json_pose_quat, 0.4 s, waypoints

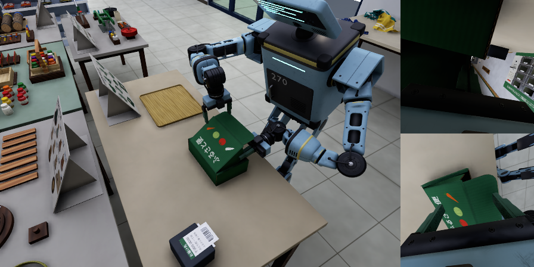R 462 -98 210, -13 2 -99, -97 23 13, 106. L 488 88 115, 96 -13 -24, 13 99 -2, 2. Base. Camera 1051 527 888, -45 -58 -68, -79 62 -1
{"right": {"position": [0.462, -0.098, 0.210], "rotation": [0.044, 0.620, -0.782, -0.047], "gripper": 0.106}, "left": {"position": [0.488, 0.088, 0.115], "rotation": [0.614, 0.043, 0.787, -0.047], "gripper": 0.002}, "base": [0.000, 0.000, 0.000]}

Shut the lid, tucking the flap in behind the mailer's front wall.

{"right": {"position": [0.467, -0.050, 0.177], "rotation": [0.101, 0.644, -0.749, -0.115], "gripper": 0.096}, "left": {"rotation": [0.611, 0.044, 0.789, -0.049], "gripper": 0.000}, "base": [0.000, 0.001, -0.001]}
